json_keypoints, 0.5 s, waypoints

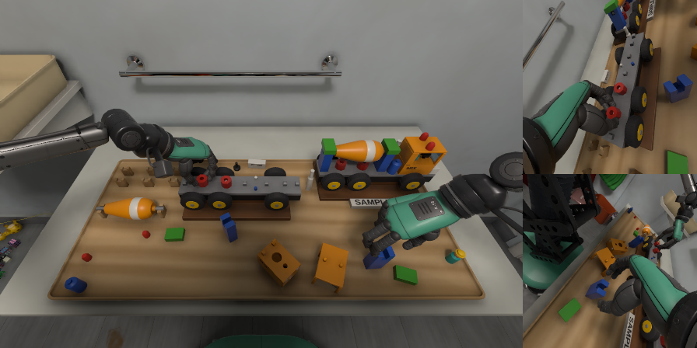R 321 -256 847, -1 -1 -100, -8 100 -1, 54, tips 15 12 124, 24 81 125, 6 81 126, -10 40 66, -21 39 59. L 501 150 837, -1 2 -100, -63 78 2, 20, tips 15 -29 125, 23 -64 126, 6 -65 125, -10 -42 56, -22 -42 51. Base. Head 0 43. Camera 135 0 1292, 64 0 -77, 0 -100 0
{"right": {"points": [321.3, -254.5, 966.7, 323.6, -292.5, 847.1, 317.6, -219.0, 846.4], "thumb": [14.8, 12.3, 124.1], "index": [23.9, 80.9, 125.4], "middle": [6.3, 81.2, 125.5], "ring": [-9.9, 40.1, 65.9], "little": [-21.1, 39.4, 59.3]}, "left": {"points": [502.2, 147.0, 957.4, 488.4, 165.6, 838.0, 513.8, 134.2, 837.0], "thumb": [14.9, -29.1, 124.6], "index": [23.4, -64.2, 125.5], "middle": [6.2, -64.7, 124.7], "ring": [-9.9, -42.1, 56.2], "little": [-21.8, -41.8, 51.1]}, "base": [0.0, 0.0, 0.000], "head": [0.001, 0.751]}

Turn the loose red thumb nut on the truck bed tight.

{"right": {"points": [321.9, -254.5, 966.6, 324.1, -292.6, 847.0, 318.0, -218.9, 846.3], "thumb": [14.9, 12.0, 124.1], "index": [23.8, 80.8, 125.4], "middle": [6.3, 81.3, 125.5], "ring": [-9.9, 40.0, 65.5], "little": [-20.8, 39.4, 59.4]}, "left": {"points": [503.2, 147.8, 955.9, 505.4, 161.3, 836.1, 498.9, 136.8, 835.9], "thumb": [13.2, -35.0, 122.6], "index": [23.0, -62.2, 124.5], "middle": [6.2, -62.7, 123.7], "ring": [-10.0, -43.1, 56.9], "little": [-21.3, -41.4, 51.4]}, "base": [0.0, 0.1, 0.000], "head": [0.002, 0.751]}
